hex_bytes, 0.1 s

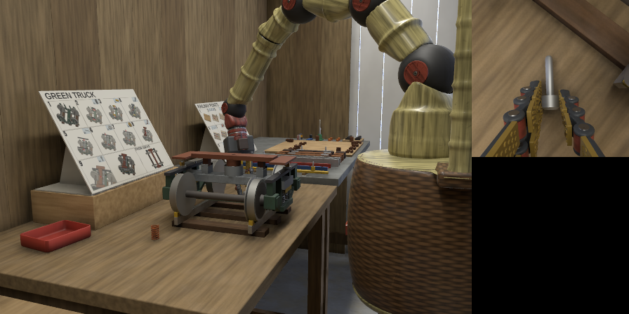R 25 336 1414, 12 94 -33, -94 0 -34, 20. Base. Camera 364, 0 16 99, 100 1 0

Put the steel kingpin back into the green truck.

80E7FE7D6800800800EB5800800800
